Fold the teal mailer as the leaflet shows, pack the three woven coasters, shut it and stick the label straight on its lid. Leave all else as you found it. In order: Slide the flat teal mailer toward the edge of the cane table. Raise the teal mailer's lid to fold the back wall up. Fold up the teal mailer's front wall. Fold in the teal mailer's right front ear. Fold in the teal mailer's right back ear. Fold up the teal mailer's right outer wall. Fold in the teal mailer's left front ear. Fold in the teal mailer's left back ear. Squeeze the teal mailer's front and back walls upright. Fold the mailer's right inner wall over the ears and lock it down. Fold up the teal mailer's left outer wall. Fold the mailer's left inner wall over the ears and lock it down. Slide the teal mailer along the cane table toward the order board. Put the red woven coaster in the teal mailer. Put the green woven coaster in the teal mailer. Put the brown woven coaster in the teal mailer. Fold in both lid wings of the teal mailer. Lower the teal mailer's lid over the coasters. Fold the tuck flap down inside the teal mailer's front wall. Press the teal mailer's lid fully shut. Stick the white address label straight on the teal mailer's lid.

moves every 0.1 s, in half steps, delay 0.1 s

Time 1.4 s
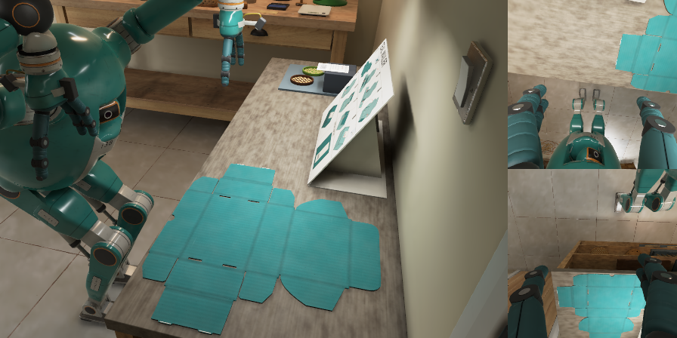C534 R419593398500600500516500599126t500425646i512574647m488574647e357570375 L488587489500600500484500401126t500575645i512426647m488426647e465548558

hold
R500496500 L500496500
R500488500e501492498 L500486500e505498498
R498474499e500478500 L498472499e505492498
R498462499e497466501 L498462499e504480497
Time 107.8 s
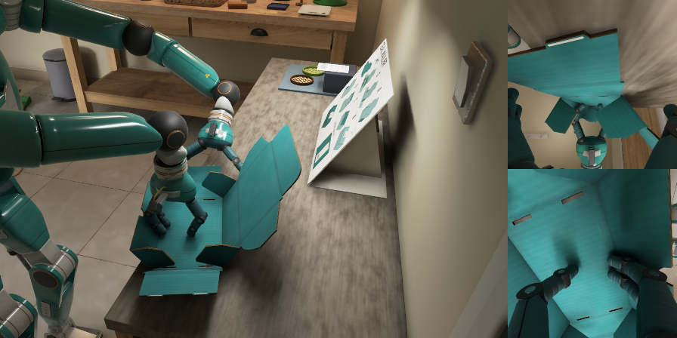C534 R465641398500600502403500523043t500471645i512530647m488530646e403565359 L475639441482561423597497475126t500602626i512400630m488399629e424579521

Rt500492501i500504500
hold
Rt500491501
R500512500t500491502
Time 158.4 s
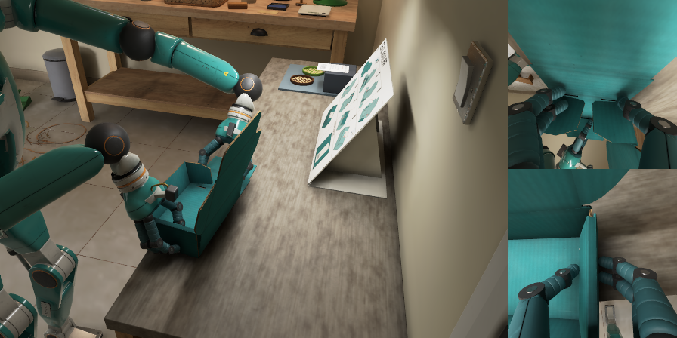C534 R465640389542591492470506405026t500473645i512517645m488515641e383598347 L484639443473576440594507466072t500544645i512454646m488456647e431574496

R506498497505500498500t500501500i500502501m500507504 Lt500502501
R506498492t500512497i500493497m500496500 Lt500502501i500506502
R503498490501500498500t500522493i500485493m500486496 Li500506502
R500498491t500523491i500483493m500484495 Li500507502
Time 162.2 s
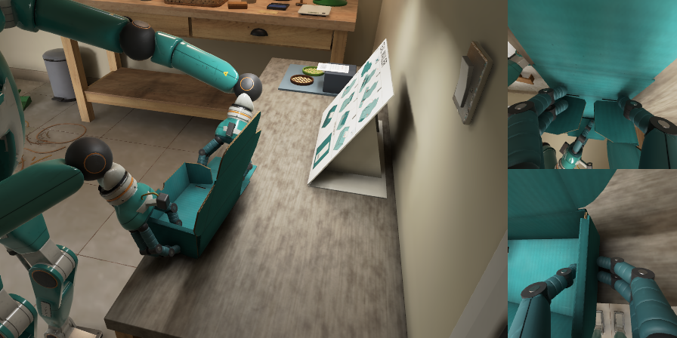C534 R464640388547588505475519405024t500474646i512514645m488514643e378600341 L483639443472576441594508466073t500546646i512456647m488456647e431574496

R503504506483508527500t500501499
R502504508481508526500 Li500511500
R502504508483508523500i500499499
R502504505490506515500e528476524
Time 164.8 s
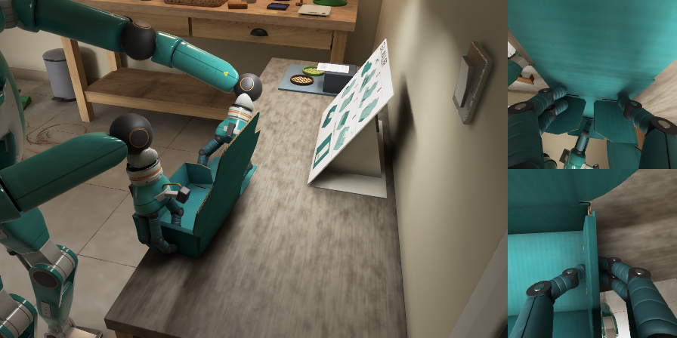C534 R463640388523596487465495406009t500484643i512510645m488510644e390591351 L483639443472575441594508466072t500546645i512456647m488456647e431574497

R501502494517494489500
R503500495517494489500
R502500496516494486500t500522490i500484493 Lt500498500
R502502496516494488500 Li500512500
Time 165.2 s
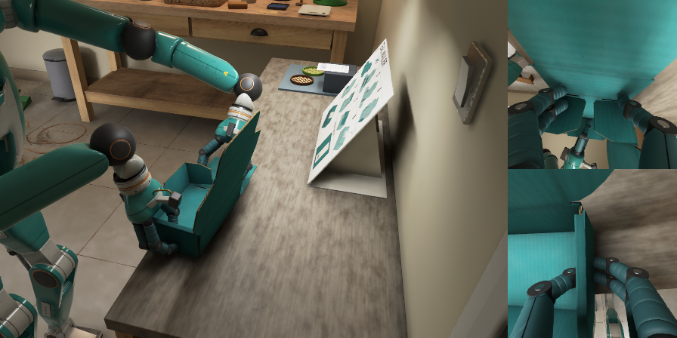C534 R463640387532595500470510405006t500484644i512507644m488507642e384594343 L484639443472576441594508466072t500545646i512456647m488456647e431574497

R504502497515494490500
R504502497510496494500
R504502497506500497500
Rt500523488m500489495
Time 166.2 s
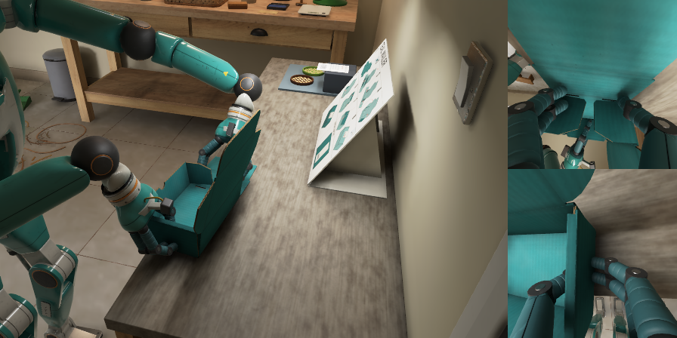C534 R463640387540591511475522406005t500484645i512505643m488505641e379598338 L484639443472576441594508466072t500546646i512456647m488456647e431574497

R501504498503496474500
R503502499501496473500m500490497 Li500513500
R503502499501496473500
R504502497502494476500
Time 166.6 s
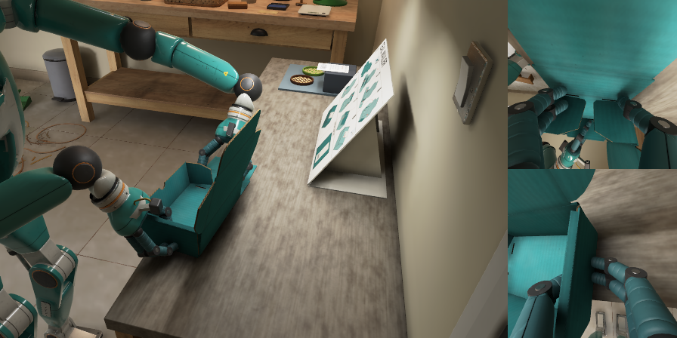C534 R462640387554583513482526405005t500483645i512505644m488505641e372601335 L484639443473576441594508466072t500545645i512456647m488456647e431574497

R504502497502496483500
R504502497501498489500
hold
hold
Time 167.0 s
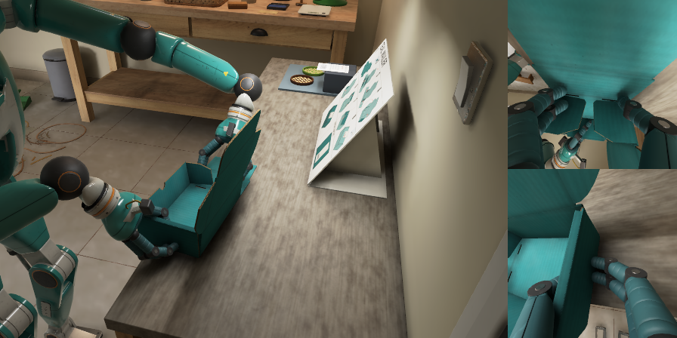C534 R463640387563576514487528405005t500483645i512506644m488506642e368604333 L484639443473575440594508467072t500545645i512455646m488456647e431574497

R503502499
R503508499
R504514497
R504516497498500490500
R504516497497500485500 Li500514500
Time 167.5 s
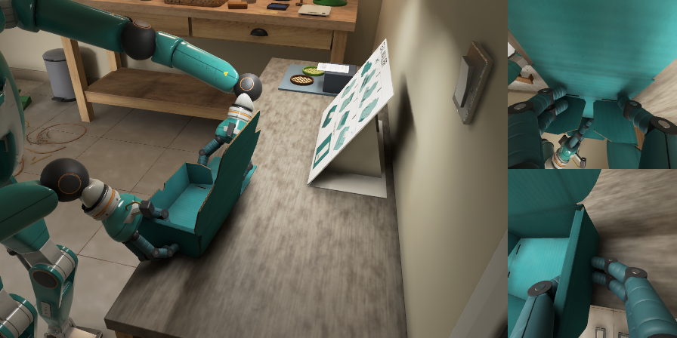C534 R463641387563576514487528405005t500484645i512506644m488506642e367605333 L484639443473576440594508467072t500545645i512455646m488456647e431574497

R501520498495498484500
R504526497493498483500
R504532497 L499534502
R503538495 Lt500496500
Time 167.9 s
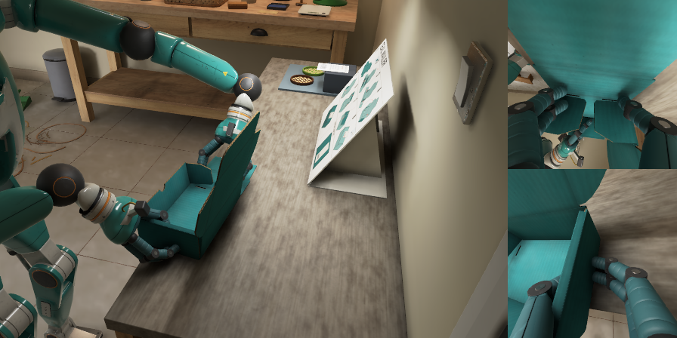C534 R463641387570571512489526404006t500484644i512507644m488506642e364607334 L483639443473576440594508467072t500546645i512456646m488456647e431574497

R505542496
R505544496
Lt500495501i500512501
Lt500494501
hold
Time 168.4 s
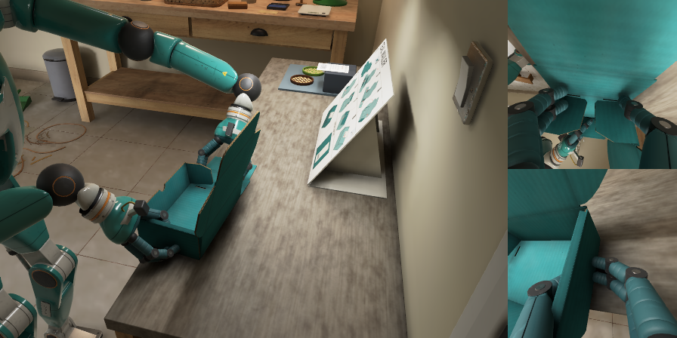C534 R463641387570571511489526404005t500484644i512507644m488507641e365607334 L483639443473575440594508467073t500547645i512457646m488456647e431574496

Lt500494500i500511501
L502532501t500494500
R505542496498496487500 L502530501t500493500
hold
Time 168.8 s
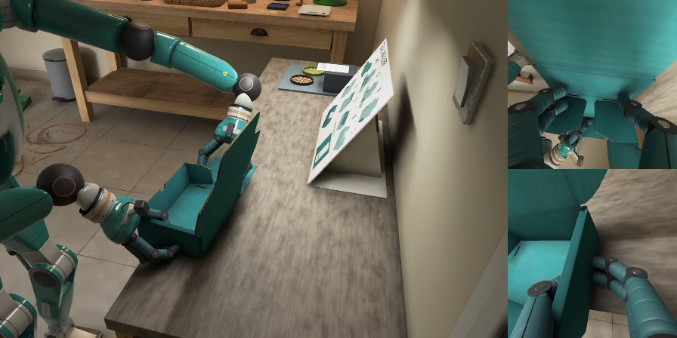C534 R463641388571570511489526404005t500484644i512507644m488507641e364608334 L483639443473575440594508467072t500546646i512457646m488456647e431574496

Li500511501
R505542496498496490500
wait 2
R506536494502496501500e511464467 Li500510501
R506530494505496512500
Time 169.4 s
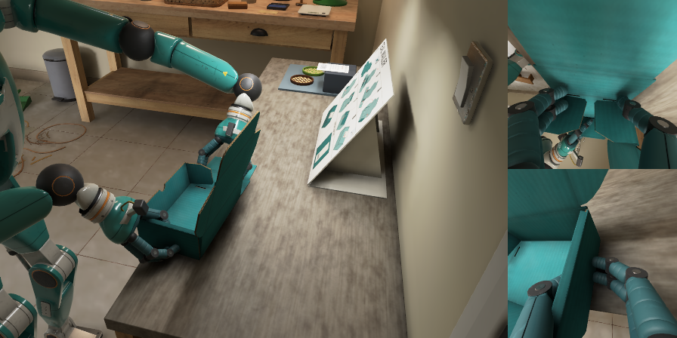C534 R463641388571570510489525404005t500485644i512507644m488507641e367604332 L483639443473576440594508467070t500544646i512457647m488456647e431574496

R504524493508496518500 Lt500496500
R503518495507498522500 L499532502
R501516498499502522500
R502516501489506524500 Lt500498500
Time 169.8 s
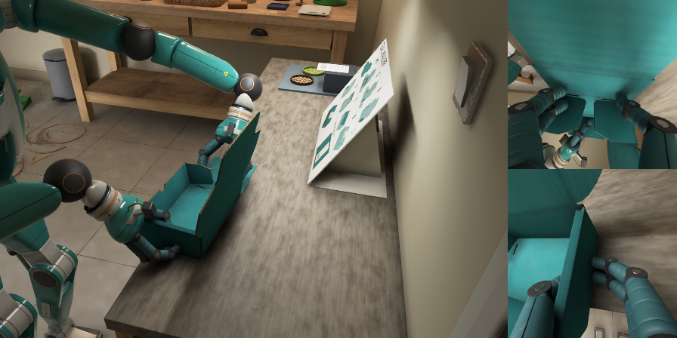C534 R463642387561578513486527405004t500484644i512506643m488506642e371598330 L484639443472576441594508467070t500543646i512456647m488456647e431574497

R502516501485508524500t500523488i500487494
R501516503484510526500 Lt500499500
R501518503483510527500 Li500511500
R501518503483510527500t500522489m500488494 L498534504
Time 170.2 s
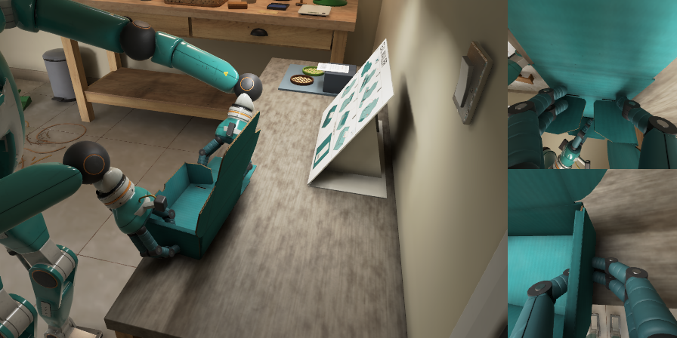C534 R463641387549587502477515404004t500485644i512506643m488506643e380594335 L484639443472576441594508467070t500543645i512456647m488456647e431574497

R500520504483510527500 Lt500499500
R500520504483510527500t500521490m500486493 L499536502t500500501
R498520504483510527500 Lt500500501
R498522504486508526500 Lt500501500
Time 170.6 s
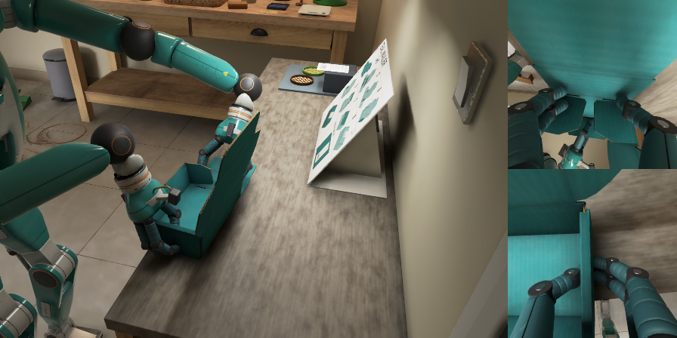C534 R464641387534593488468499405003t500487643i512507643m488507644e388589344 L484639443473576440594508467070t500543645i512456647m488456647e431574496

R498522504491506520500t500519491i500484494m500484491
R496522503495502513500 Lt500502500
Rt500517492i500483493m500482490
hold
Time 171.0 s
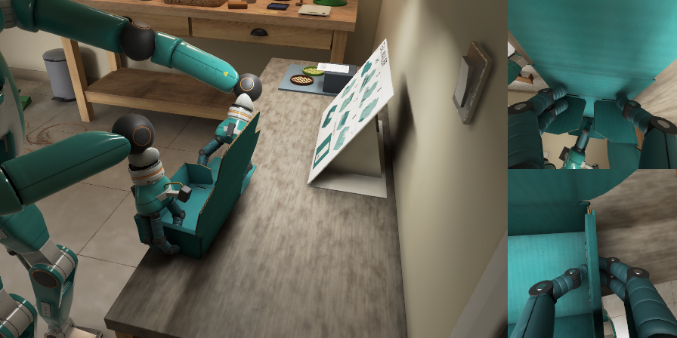C534 R464641387524595479465489407003t500488642i512508644m488508645e393586351 L484639443473575440594508467070t500543645i512456646m488456647e431574496

L499534502t500502500
hold
Rm500481489 Lt500503501
L499530502
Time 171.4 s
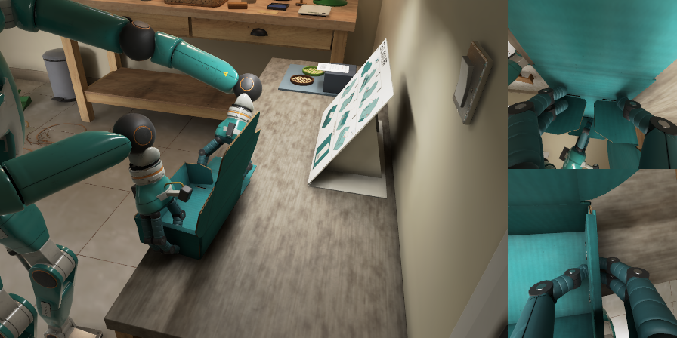C534 R464641387524595479465488407003t500488642i512508644m488508645e393586351 L483639443472575440594508467070t500544645i512456646m488456647e431574496

L498518504t500503501
L499504506t500507501i500507501m500497500
L501500507496500498500t500516500i500496502m500488500
Rt500516493m500480488 L501500507489500499500t500525498i500484502m500480500
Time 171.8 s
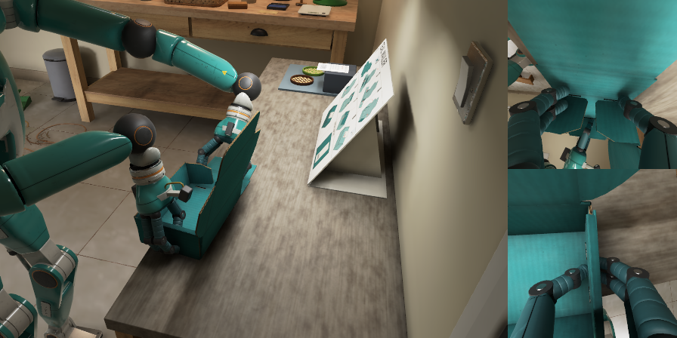C534 R464641387524595479465488407003t500488642i512508644m488508645e393586351 L483639444473576441594508467074t500548646i512460647m488455647e431573500

L499500506487500500500t500524499i500468500m500480501
L499500506488498501500t500520496i500469495m500474495
L500500504488498501500t500521491i500468487m500473489
L498502504488500501500t500520488i500474486m500475487
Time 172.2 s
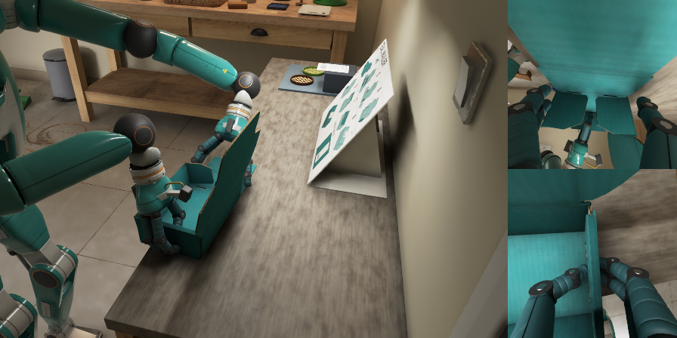C534 R464641387524595479465488407003t500488642i512508644m488508644e393586351 L483637445474570433594504467126t500580642i512424644m488422643e430575504

Rt500515494m500479487 L498502504488500501500t500515490i500482489
L500502504488500501500
L499504506490500502500t500504497
L498504504490500502500t500501499
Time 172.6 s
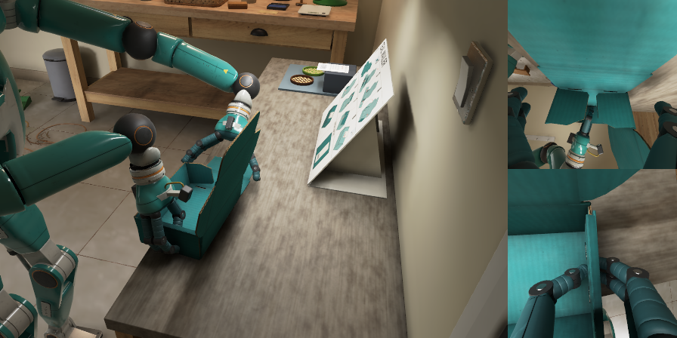C534 R464641387524595479465488407003t500488643i512508644m488508644e393586351 L483636446474565428594501467126t500595632i512407634m488407634e429576505

L499504502493500501500
hold
hold
Rt500515494m500479485
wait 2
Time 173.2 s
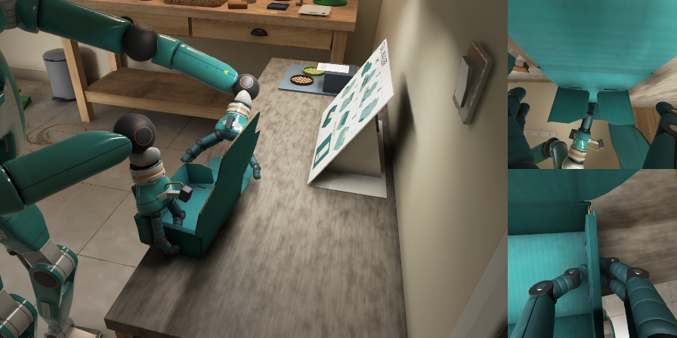C534 R464641387524595479465488407003t500488643i512508644m488508644e393586351 L483636446474562426594499466126t500595632i512406634m488406634e429577505

hold
hold
hold
Rt500514495m500478486
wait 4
L498504492
Rt500514495m500477485 L494506481
L493508478
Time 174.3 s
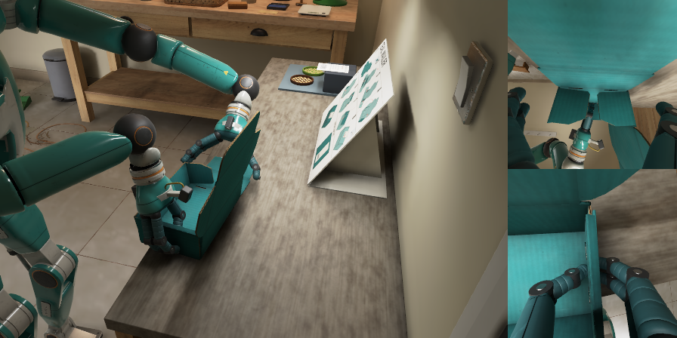C534 R464641387524595479465488407003t500488643i512508644m488508644e393586351 L483636445474562426594500466126t500595632i512406634m488406634e429578505

L493508478499500502500
L493508478
L493506478
L493506478
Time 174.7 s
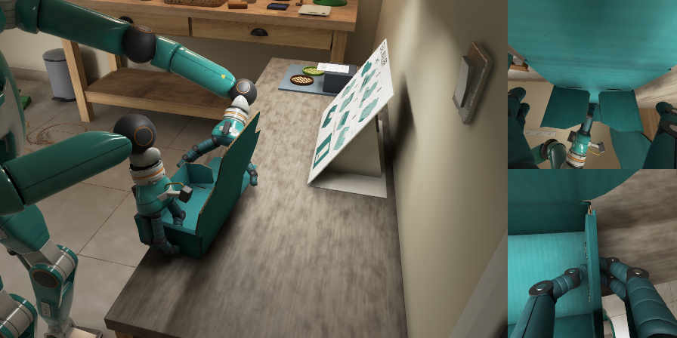C534 R464641387524595479465488407003t500488643i512508644m488508643e393586351 L481637441473561426594500467126t500595632i512406634m488406634e428579505

L493506478
L493506478
Rt500513496m500477484 L496506482t500495504i500505503m500504503
L498502487i500505504m500505503
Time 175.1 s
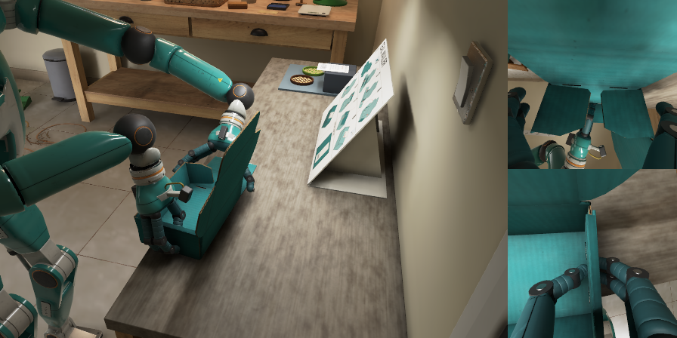C534 R464641387524595479465488407003t500488643i512508644m488508643e393586351 L479638436473561426594500467126t500595632i512406634m488406634e428579504

Lt500495504i500505503
L502498501t500495504i500506504m500506504
L502496501t500495503i500504502m500505503
L502496501i500502502m500502502
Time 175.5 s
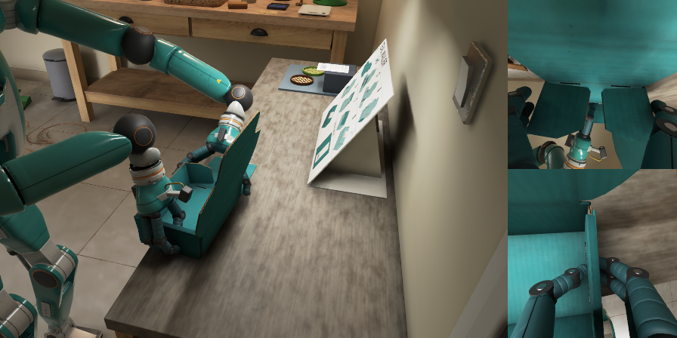C534 R464641387524595479465489407003t500488643i512508644m488508643e393586351 L479638434473561426594500466126t500589637i512412637m488411637e428579505

L502496501t500498501i500504503m500504503
L503496499t500502499m500499500
L503496499i500505503
L503496499i500505503m500499499
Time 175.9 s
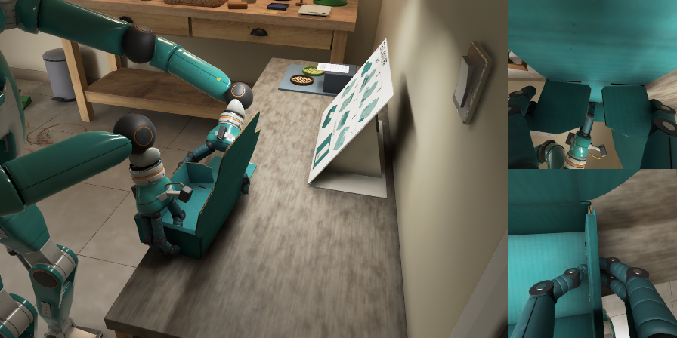C534 R464641387524595479465489407003t500488643i512508644m488508643e393586351 L479637435473561426594500466126t500587638i512417641m488413639e428579505

L502498501
L502500501i500504503
Lt500497502i500501501m500503502
Lt500486506i500509503m500511505
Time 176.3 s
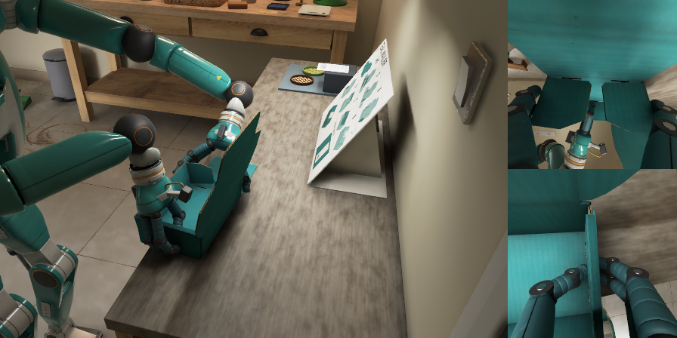C534 R464641387524595479465489407003t500488643i512508644m488508643e393586351 L479636435473561426594500466126t500588637i512421644m488413638e428578506

Lt500476510i500517505m500520508
Lt500472510i500521506m500523509
Li500519505m500518507
Lt500472508i500528506m500518506
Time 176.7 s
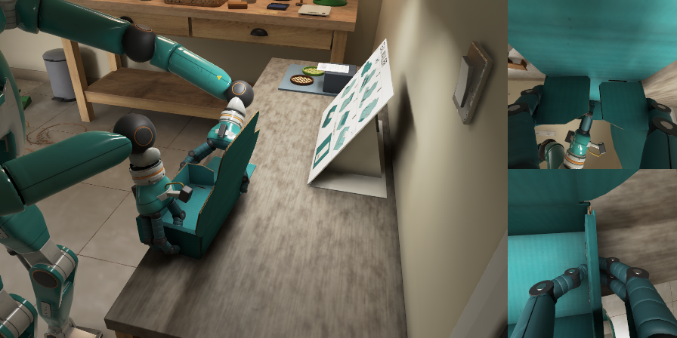C534 R464641387524595479465489407003t500488643i512508644m488508643e393586351 L479636435474561425594500467126t500576643i512428646m488426644e428578506

Li500528506
Lt500475508i500527506m500515506
Lt500480507i500519505m500509505
Lt500487505i500514504m500504503
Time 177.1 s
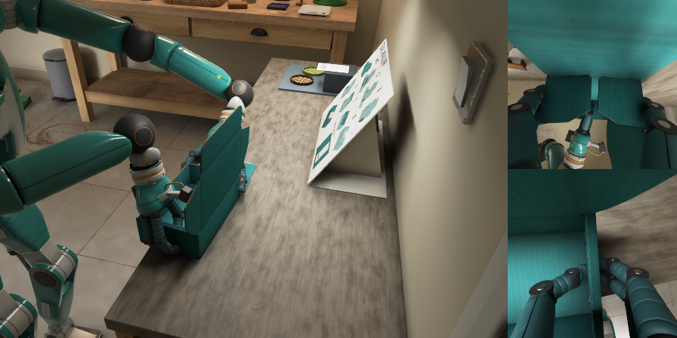C534 R464641387524595479465489407003t500488643i512508644m488508643e393586351 L479635435474561425594500467126t500576644i512429647m488427645e428578506

Lt500491503i500511503m500502501
Lt500493503i500509503m500502501
Rt500520490i500484493m500487495 Lt500496502i500506502m500501500
L501504494t500498501i500502501
L503504495t500500501i500499500m500499500
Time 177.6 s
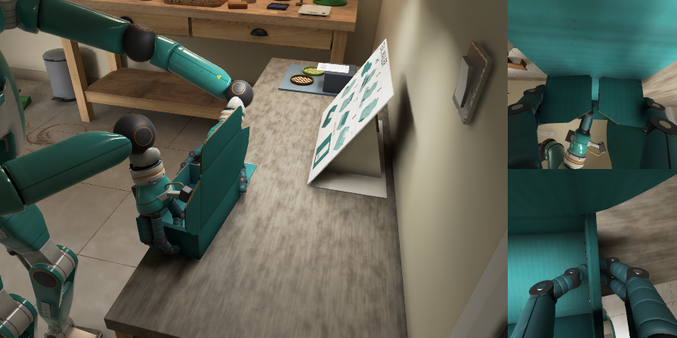C534 R464641387524595480465489407003t500488643i512508644m488509644e393586351 L479635435474561425594500467126t500579643i512428647m488424645e428578506

Rt500518490i500483492m500484492 L503504495t500501500i500499500m500499500
hold
Lm500501500
Lt500499500
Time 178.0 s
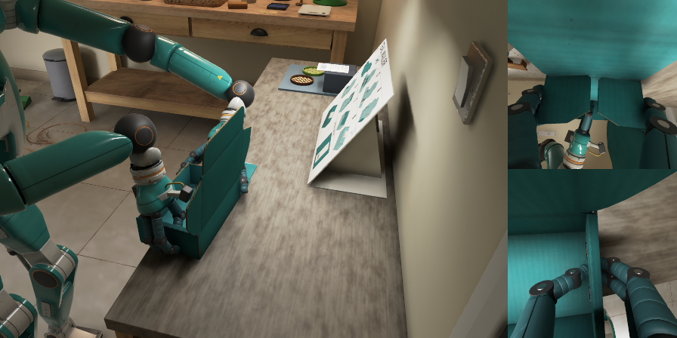C534 R464641387523595479465488407003t500489642i512509644m488509644e393586351 L480636435474561425594500467126t500581643i512425646m488421644e429578505

Lm500502501
hold
Lt500495502i500501500m500501500
Lt500491504i500503501m500503501
R494520499 Lt500488505i500507503m500507503
R494524499494500506500 Li500508503m500507503
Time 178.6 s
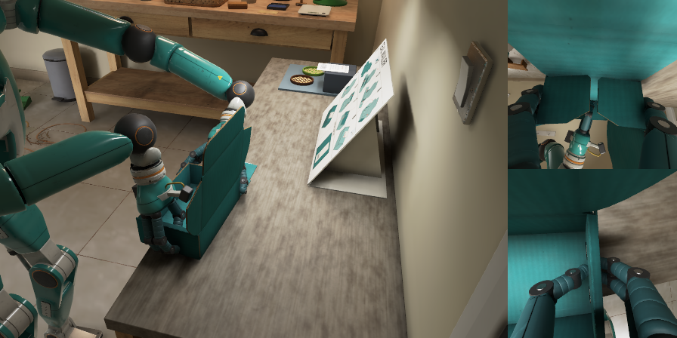C534 R464641387523595479465488407003t500489642i512509644m488509644e393586351 L480636435474561425594500467126t500578644i512425646m488421643e429578505

R493528501488500510500t500517492 L499504497i500509503m500507503
R493530501485500510500t500518491i500483493m500486493 Lt500493503
R493532501485500510500 Lt500494503i500505502m500504502
R492532498490500510500 Lt500495502m500503501
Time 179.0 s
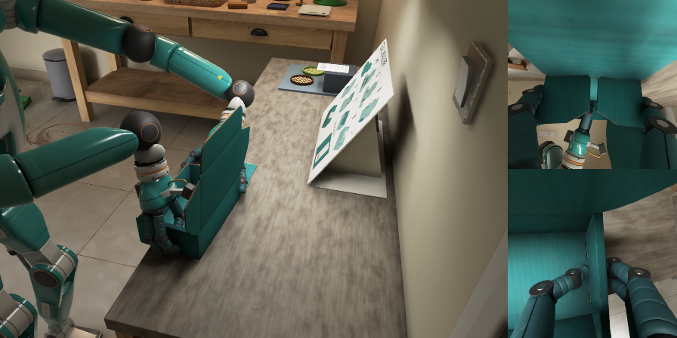C534 R464641388521593470465479409003t500490641i512510645m488510644e396584356 L480636435474561425594500467126t500577644i512426646m488423644e428578505

Lt500496502i500503501m500501501
R491532495499500506500 Lt500497501i500502501
Lm500500501
Lt500498501i500502501
Lm500501500
R489528494500500504500t500513494i500483493m500486494 Lt500498501i500501500
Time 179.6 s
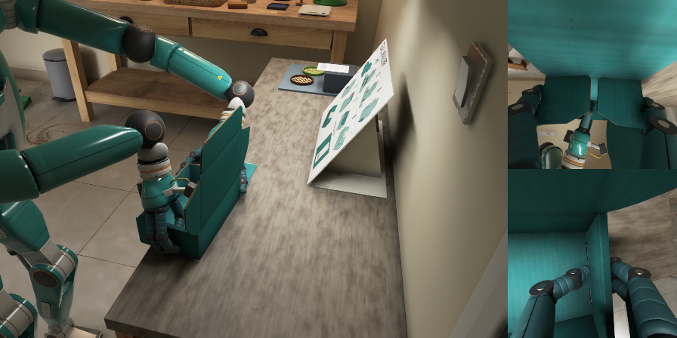C534 R465641388520593469465477409003t500491640i512511645m488510644e396584358 L479636435474561425594500467126t500579643i512425646m488420644e429578505

R491520491508502502500t500509497i500486495m500489496 Lt500499500m500501500
R492510489516504500500t500506498i500489496m500492497 L502502496t500500499i500499500m500499500
R494508490512504499500t500505499i500491497m500493498 Lt500502499i500498499m500497499
Rt500505499i500493498m500495499 Li500498499
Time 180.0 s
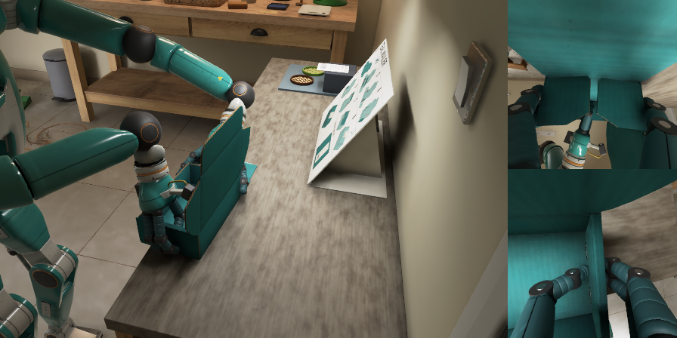C534 R464641387521595475463484408004t500488642i512510645m488510645e395585353 L480636435473561426594500467126t500579643i512424646m488418643e429578505

R496510495t500504499i500495498m500497499
Rt500504499i500495499
Rt500503499i500496499m500498499
hold
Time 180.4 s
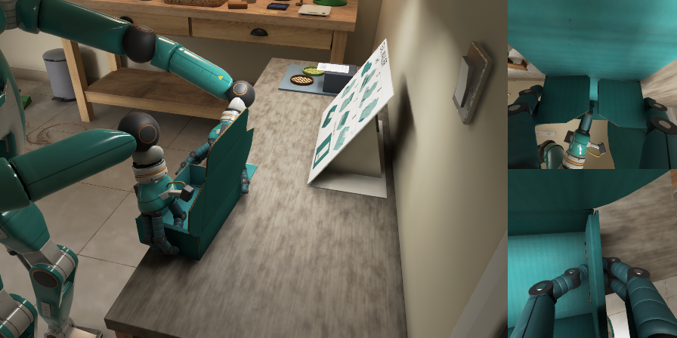C534 R464641387521595475463485408005t500488642i512510646m488510645e394585353 L480635435474561426594500466126t500581642i512423645m488417642e429578505

hold
Ri500497499
hold
Rm500498499 L500506500
Rt500502500
L500506500
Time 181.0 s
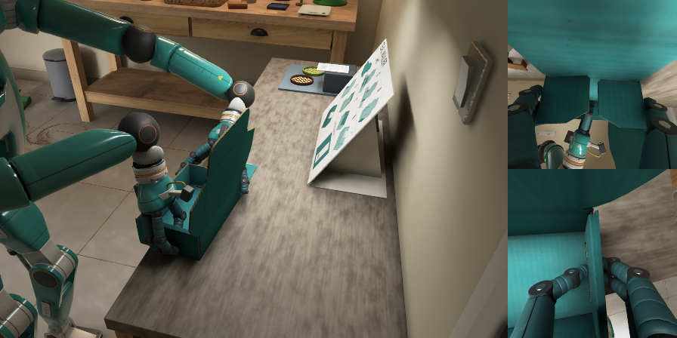C534 R464641387521595475463485408005t500488642i512510646m488510645e394585353 L480636435474561426594500466126t500581642i512423645m488417642e429578504

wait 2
Rm500499500
Rt500501500i500499500m500500501 Lt500499500
Rt500500501
Rt500499501
Ri500499500 L500502500
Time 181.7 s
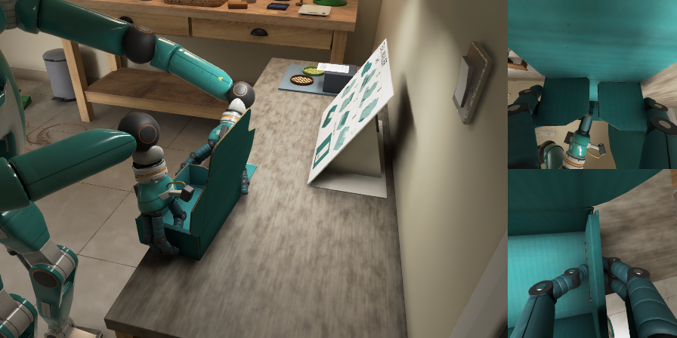C534 R464641387521595476463485408006t500488642i512511646m488511645e394585353 L480636435473561426594500466126t500580642i512423645m488417642e429578504

Rt500498501m500500499
hold
Rm500501500
hold
Ri500499500
Rt500501500i500498499m500498499 L501502503t500501499i500499499m500499499
Rt500508497i500492497m500492497 L507502522t500502499
Rt500517492i500484493m500485493 L512502541m500500499
Rt500519490i500482491m500484492 L517502550t500501500i500499499m500502501
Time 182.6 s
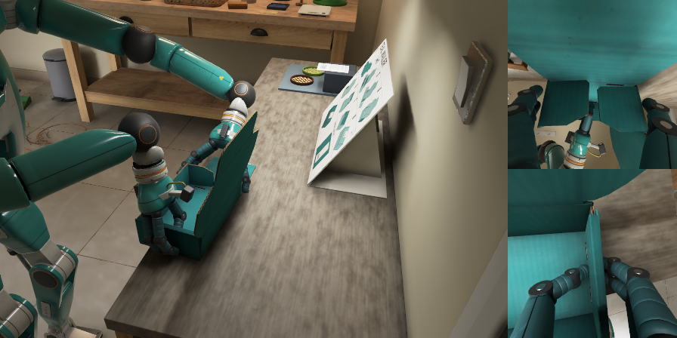C534 R464641387521595476463485408005t500489642i512510646m488511645e394585353 L481636438473561426594500467126t500582641i512422644m488417642e429578504

Rt500520490i500481491m500483492 L516502547t500499501m500503502
L509500530i500499500
Lm500502501
hold
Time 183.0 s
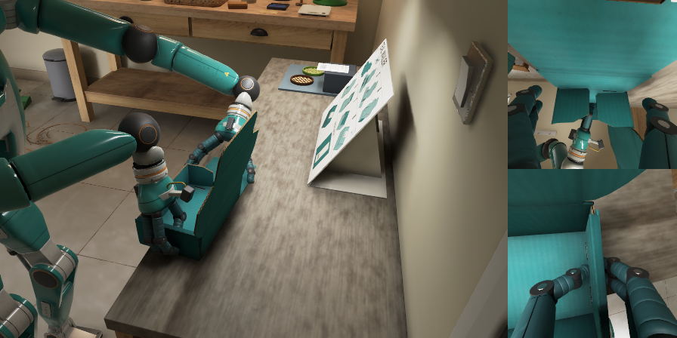C534 R464641387521595476463485408003t500490642i512510646m488510645e394585353 L483636446474561425594500467126t500581642i512421643m488419643e429578504

Lt500496503i500503502m500505503
Lt500488503i500512503m500512503
Lt500488503i500513503m500512503
Lt500491501i500510501m500511501
Lt500498500i500513500m500512500
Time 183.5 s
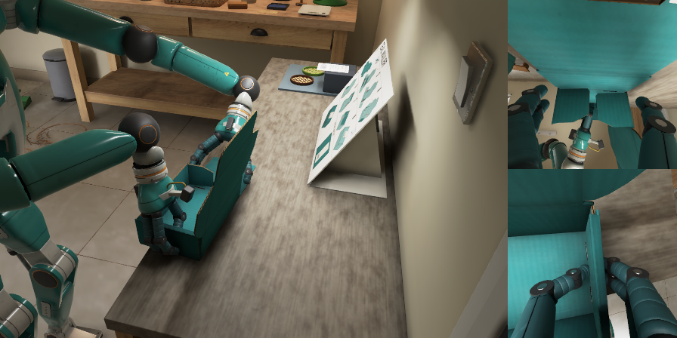C534 R464641387521595475463485408003t500490642i512510646m488510645e394585353 L483636446473561426594500467123t500571645i512430646m488430646e429578504

Lt500499500i500512500m500512500
Lt500493500i500512500m500512500
Lt500490500i500512500m500512500
Rm500484493 Lt500490500i500512500m500512500
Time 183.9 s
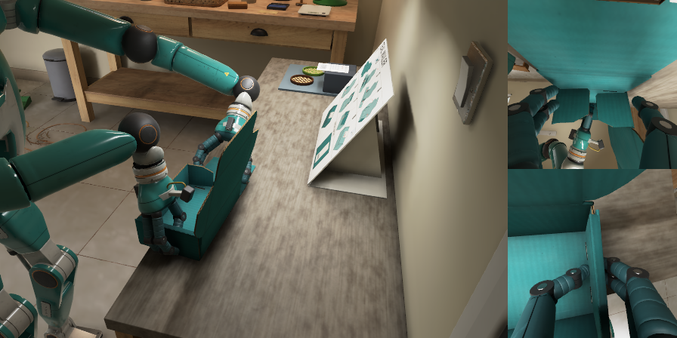C534 R464641387521595475463485408003t500490642i512510646m488510645e394585353 L483636446473561426594500467101t500564646i512446647m488446647e429578504

Lt500491500i500512500m500512500
Lt500491500i500505500m500510500
Lt500491500i500505500m500505500
Lt500490500i500504500m500503500
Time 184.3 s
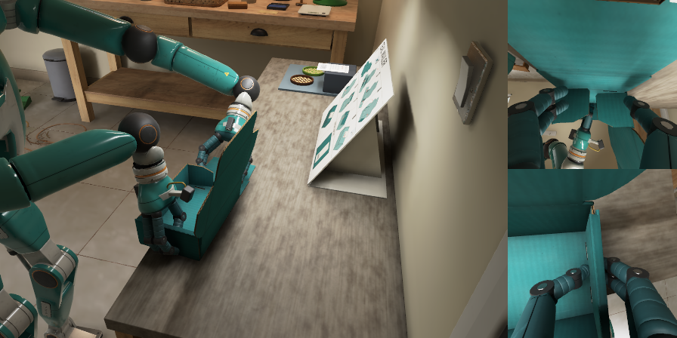C534 R464641387521595475463485408003t500490642i512510646m488510645e394585353 L483636446473561426594500467079t500554646i512458647m488458647e429578504

Lt500490500i500504500m500502500
Lt500501500i500501500m500501500
Lt500495499i500507499m500507499
Lt500497500i500501500m500501500
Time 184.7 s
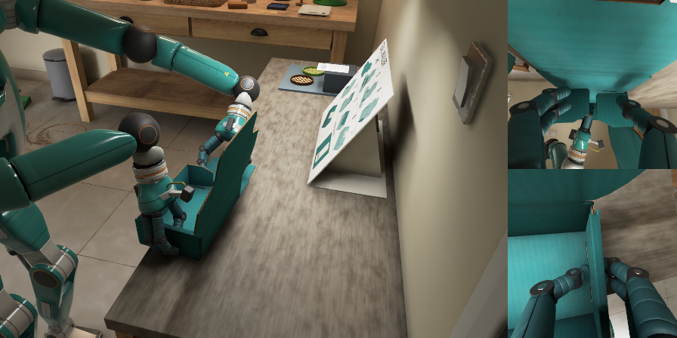C534 R464641387521595475463485408003t500490642i512510646m488510645e394585353 L483636446473561426594500467067t500545646i512461647m488461647e429578504

hold
Lt500495500i500502500m500501500
L501498498505500498500t500498500i500499500m500498500
L501496498511500497500
